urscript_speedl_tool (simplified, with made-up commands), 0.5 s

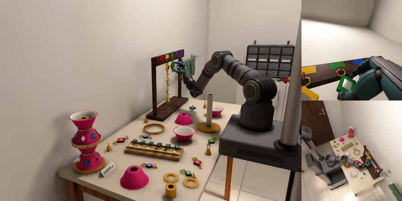R 139 242 1440, -91 -39 13, 38 -66 65, 22, tips 14 14 105, 12 61 105, 6 38 55. Base. Camera 537, -1 31 95, 100 3 0

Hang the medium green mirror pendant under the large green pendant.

speedl(in_tool([0.066, -0.041, -0.038, 0.16, -0.38, 0.58]), a=5)
rq_move(175)
set_thumb([-0.002, 0.001, 0.000])
set_index([0.000, 0.009, 0.000])
set_middle([0.000, 0.000, 0.012])
set_base([0.000, 0.000, 0.000])
